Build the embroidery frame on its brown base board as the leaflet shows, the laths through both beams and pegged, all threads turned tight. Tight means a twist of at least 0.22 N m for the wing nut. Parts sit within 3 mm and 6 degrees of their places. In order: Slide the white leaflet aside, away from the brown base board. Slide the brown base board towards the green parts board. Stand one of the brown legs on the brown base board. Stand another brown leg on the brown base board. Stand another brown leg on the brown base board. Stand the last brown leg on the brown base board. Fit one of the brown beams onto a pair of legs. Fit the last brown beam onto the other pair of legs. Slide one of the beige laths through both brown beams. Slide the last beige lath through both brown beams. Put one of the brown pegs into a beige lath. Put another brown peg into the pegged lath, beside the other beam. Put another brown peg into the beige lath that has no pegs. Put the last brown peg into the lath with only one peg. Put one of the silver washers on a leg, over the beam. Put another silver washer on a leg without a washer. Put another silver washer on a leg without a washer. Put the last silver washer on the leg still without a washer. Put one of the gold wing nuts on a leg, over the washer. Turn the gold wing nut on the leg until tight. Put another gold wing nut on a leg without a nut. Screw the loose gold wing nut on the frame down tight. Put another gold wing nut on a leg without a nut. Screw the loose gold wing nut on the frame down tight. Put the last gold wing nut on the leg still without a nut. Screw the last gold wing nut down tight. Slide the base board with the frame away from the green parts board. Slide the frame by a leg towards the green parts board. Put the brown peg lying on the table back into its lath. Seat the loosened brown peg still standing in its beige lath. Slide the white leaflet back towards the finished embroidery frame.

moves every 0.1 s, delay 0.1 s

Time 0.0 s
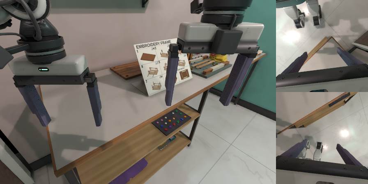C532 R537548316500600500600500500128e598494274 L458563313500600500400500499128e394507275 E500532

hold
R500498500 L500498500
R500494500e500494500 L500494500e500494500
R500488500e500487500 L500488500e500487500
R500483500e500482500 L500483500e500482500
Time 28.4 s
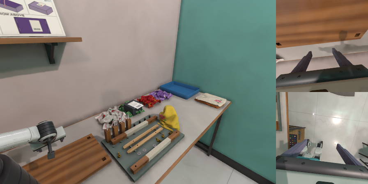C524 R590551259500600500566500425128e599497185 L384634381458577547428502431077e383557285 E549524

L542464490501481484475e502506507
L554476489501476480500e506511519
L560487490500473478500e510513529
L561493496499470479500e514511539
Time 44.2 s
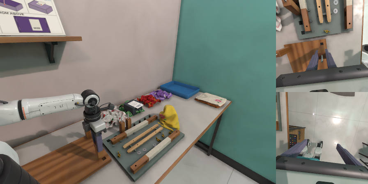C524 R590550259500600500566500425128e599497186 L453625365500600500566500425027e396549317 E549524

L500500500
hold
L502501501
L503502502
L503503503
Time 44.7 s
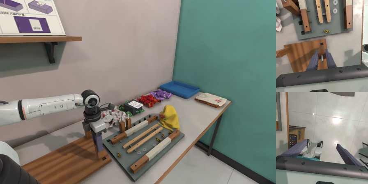C524 R590551259500600500566500425128e599497186 L454626365500600500566500425027e396549318 E549524

L503503503
L503503502
L503503502
L503503503
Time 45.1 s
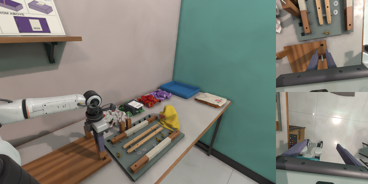C524 R590551259500600500566500425128e599497186 L455627367500600500566500425027e398549320 E549524

L503503503
L503504502
L502504501500499500500
L501505500
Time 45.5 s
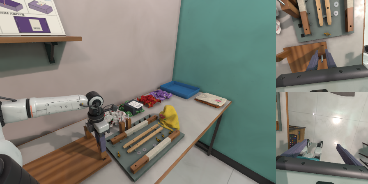C524 R590551259500600500566500425128e599497186 L456628368500600500566500425027e399548321 E549524

L500505500
L500505500
L500505500
L500505500
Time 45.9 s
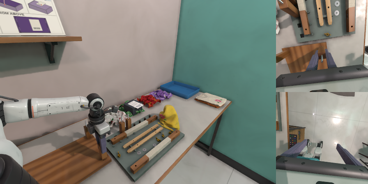C524 R590551259500600500566500425128e599497186 L457631368500600500566500425027e399548321 E549524

L500505500
L500505500
L500505500
L500505500
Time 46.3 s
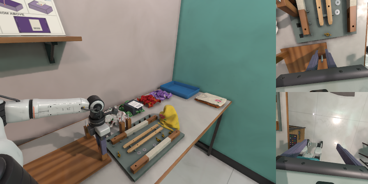C524 R590551259500600500566500425128e599497186 L457633368500600500566500425027e399548322 E549524

L500504500
L499503500
hold
hold
L500500500
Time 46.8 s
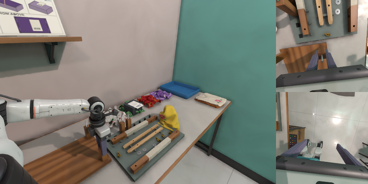C524 R590551259500600500566500425128e599497186 L457634368500600500566500425027e400548323 E549524

hold
hold
hold
L500501500500500500517
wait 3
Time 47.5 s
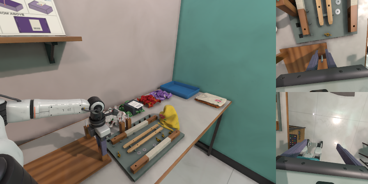C524 R590551259500600500566500425128e599497186 L457634368500600500566500425027e400548322 E549524

hold
hold
hold
hold
L500494500
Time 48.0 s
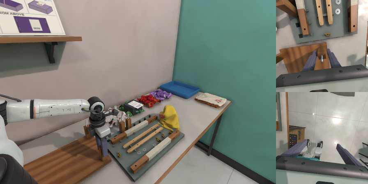C524 R590551259500600500566500425128e599497186 L457634368500600500566500425044e400548322 E549524

L499487500
L500483500
L500482500500500500497
L500479500
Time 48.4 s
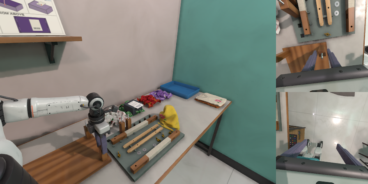C524 R590551259500600500566500425128e599497186 L457628368500600501566500425044e399548321 E549524

L500476501500500500497
L502468507500500499500
L505461516501500498500
L510465528503500497500
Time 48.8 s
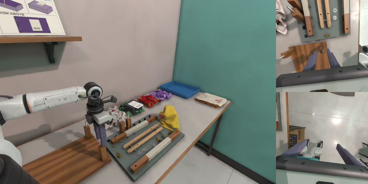C524 R590551259500600500566500425128e599497186 L458613371502600502566500425041e399548321 E549524

L514474539504500496500
L516484546504500495500
L517492550505500495500
L517499551506500495500
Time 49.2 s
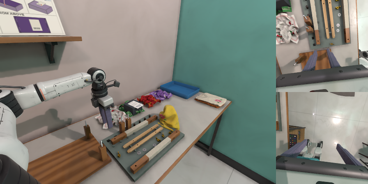C524 R590551259500600500566500425128e599497186 L464605391509599507566499425041e408545330 E549524

L517504550507499494500
L515512547506499494500
L513518541505500495500
Re500500501 L508520527504500497500e515497509
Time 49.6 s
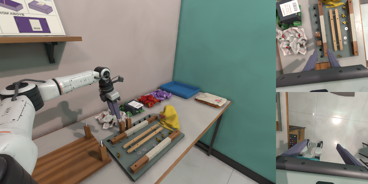C524 R590551259500600500566500425128e599497186 L470608409517598514567499426041e416543336 E549524

L503517512
L500509504
hold
hold
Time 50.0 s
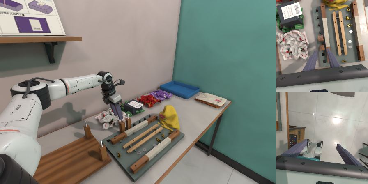C524 R590551259500600500566500425128e599497186 L472614414519597516567499426041e421543339 E549524

hold
L503510502
L505520503
L505524504
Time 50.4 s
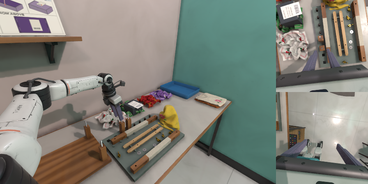C524 R590551259500600500566500425128e599497186 L473617415519597516567500426041e421543339 E549524

L505523504
L504522504501500500500
L504520504
L504519503
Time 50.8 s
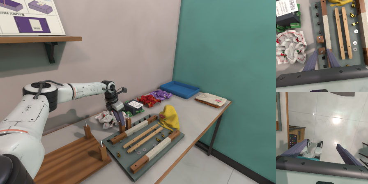C524 R590551259500600500566500425128e599497186 L475628416519597517567500426041e426545342 E549524

L503518503
L503514502
L502509502
L501504501
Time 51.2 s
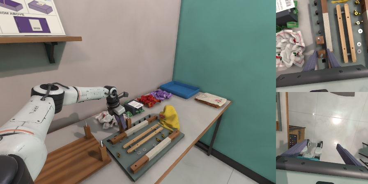C524 R590551259500600500566500425128e599497185 L476634417518597517567500426041e429547343 E549524

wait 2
L499500500500500500460
hold
L500500500
hold
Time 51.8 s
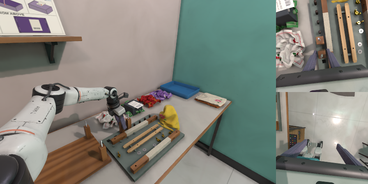C524 R590551259500600500566500425128e599497186 L476635417519597517567500425041e429547343 E549524

hold
hold
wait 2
L500493500
L500485500500499500500
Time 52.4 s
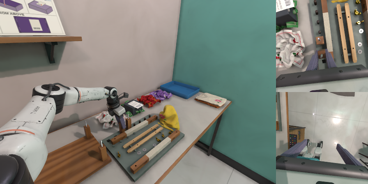C524 R590551259500600500566500425128e599497185 L476634417518597517567500425027e429547343 E549524

L497479498499497500500
L492477495498494500500
L478479487495484499500
L464484479492473499500
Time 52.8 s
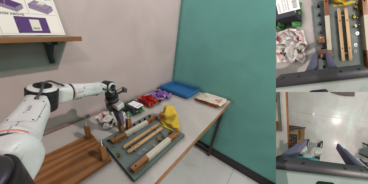C524 R590551259500600500566500425128e599497185 L471625415517597516576497435027e423545340 E549524

L456490475491467499500
L454496474491465500500
L454500474491464501500
L454501473491464501500
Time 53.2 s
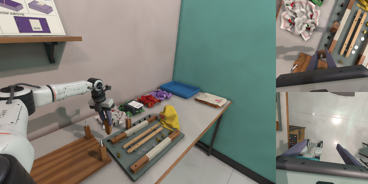C524 R590551259500600500566500425128e599497186 L454622405511599511597492476027e412545333 E549524

L454502473492464501500
L454502473493464502500e478506476
L454502473494464503500e478508475
L454503473495464503500
